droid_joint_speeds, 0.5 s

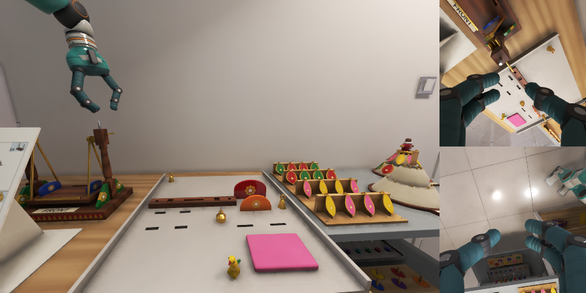R joints 5 146 -4 104 -35 70 56, 362 -407 328, 1 1 -100, -65 76 0, 29, tips 0 -24 145, 12 23 146, -12 23 147. L joints 44 140 -62 91 -35 75 -22, 239 619 318, 15 -14 -98, 97 22 12, 30, tips 0 24 146, 12 -24 147, -12 -23 147. Torso joints 477. Base. Head 46 11. Camera 172 67 286, 68 70 -20, 72 -70 0

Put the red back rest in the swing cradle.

[0.00, 0.00, 0.00, 0.00, 0.00, 0.00, 0.00, 0.76, 0.000, 0.000, 0.000, 0.000, 0.000, 0.000, 0.000, 0.000, 0.000, -0.11, -0.48, 0.59, 0.32, -0.58, -0.07, -0.32, 0.92, 0.000, -0.017, -0.008, 0.000, 0.012, -0.005, 0.000, 0.011, -0.005, 0.000, 0.000, 0.000, 0.000, 0.00, 0.00]
